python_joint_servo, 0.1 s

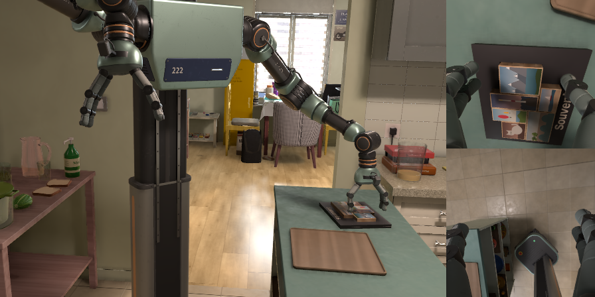R joints -1 114 135 -93 65 4, 418 -372 473, 31 -12 -94, -67 -73 -13, 126, tips 0 -75 146, 12 74 147, -12 74 147. L joints -13 49 75 51 -63 48, 343 574 68, 7 4 -100, -51 -86 -7, 101, tips 0 60 146, 12 -58 147, -12 -58 147. Torso joints 921. Base. Camera 1240 -736 619, -78 58 -23, 59 80 3
right.servo_j([-0.014, 1.986, 2.363, -1.617, 1.140, 0.067])
right.gripper.move(0.126)
right.move_thumb(0.000, -0.075, 0.146)
right.move_index(0.012, 0.074, 0.147)
right.move_middle(-0.012, 0.074, 0.147)
left.servo_j([-0.231, 0.859, 1.313, 0.893, -1.099, 0.836])
left.gripper.move(0.101)
left.move_thumb(0.000, 0.060, 0.146)
left.move_index(0.012, -0.058, 0.147)
left.move_middle(-0.012, -0.058, 0.147)
torso.move(0.921)
base.move(0.000, 0.000, 0.000)

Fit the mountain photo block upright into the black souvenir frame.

right.servo_j([-0.015, 1.989, 2.363, -1.616, 1.137, 0.066])
left.servo_j([-0.355, 0.888, 1.536, 0.762, -0.985, 1.068])
left.gripper.move(0.126)
left.move_thumb(0.000, 0.074, 0.146)
left.move_index(0.012, -0.074, 0.147)
left.move_middle(-0.012, -0.072, 0.147)
